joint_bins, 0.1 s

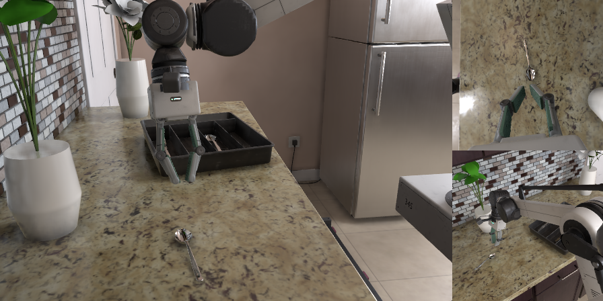R joints -3 30 114 18 93 82, 711 111 102, -6 30 -95, 98 20 0, 12. Torso joints 259. Camera 704 749 370, -10 -94 -33, -99 11 -2

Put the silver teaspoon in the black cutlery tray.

122 130 132 128 126 134 25 128
